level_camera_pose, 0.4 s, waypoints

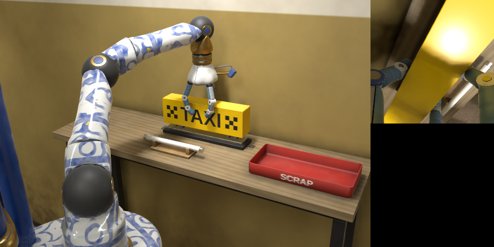R 38 479 1198, 0 100 0, -52 0 -85, 61, tips 0 -42 149, 28 24 147, -28 24 147. Base. Camera 581, -2 40 92, 100 4 0
R510620550500600500448500415061t500500500i500500500m500500500 B500500500

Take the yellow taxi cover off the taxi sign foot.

R510613549500600500448500415045t500528492i495484497m505484497
